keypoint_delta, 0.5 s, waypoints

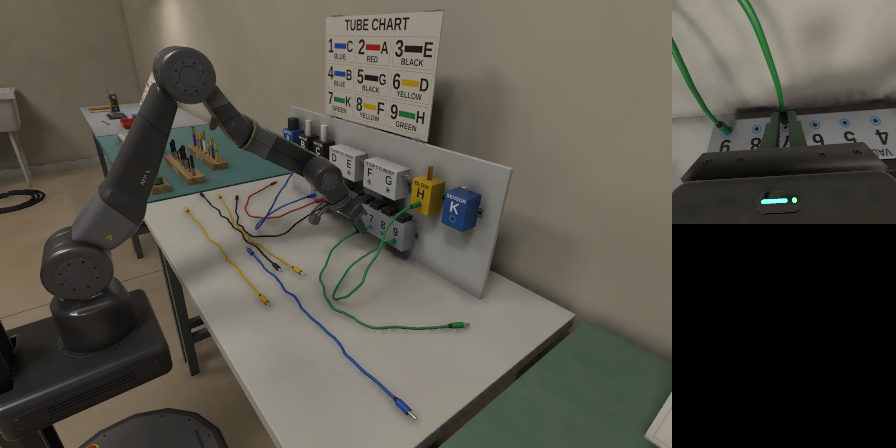R 77 488 946, 46 82 34, -59 0 81, 11. Base. Camera 1422, 1 45 89, 100 -1 0

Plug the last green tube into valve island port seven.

R512500510496499509509499491 B500500500
